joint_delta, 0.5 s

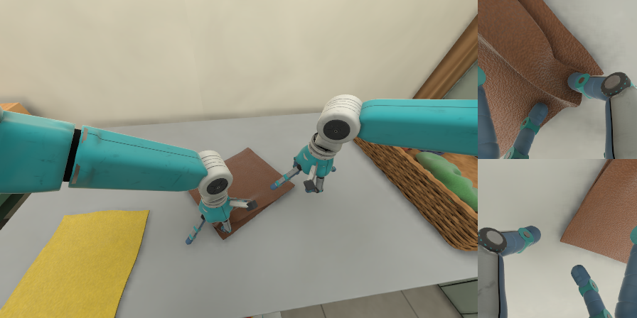R joints 34 36 -60 86 44 -71 41, 424 -224 104, 10 1 -99, 97 20 11, 46, tips 0 -30 123, 94 0 110, 0 29 124, -96 0 108. L joints 54 0 -101 47 69 -53 101, 371 22 20, 0 1 -100, -85 -52 -1, 32, tips 0 22 123, 93 0 111, 0 -23 123, -92 0 113. Torso joints 675. Base. Head -7 46. Camera 156 -10 491, 69 -8 -72, -12 -99 0

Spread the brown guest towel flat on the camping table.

R513480515470534448537499t500500500i503500497m500500500r500500500 L499499498505495499509517t500508501i503500497m500491501r496500496 B500500500 E500500
